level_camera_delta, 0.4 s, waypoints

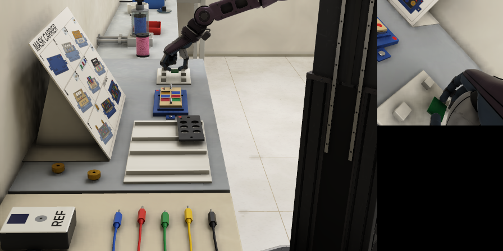R -41 496 1641, 0 100 0, -99 0 -15, 11, tips 15 22 90, 14 56 91, 5 37 56, -8 34 50, -18 34 45. Base. Camera 522, 0 38 92, 100 -1 0

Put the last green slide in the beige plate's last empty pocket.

R484471352499513499497t500502499i500497499m500500500r500500500l500500500 B500500500
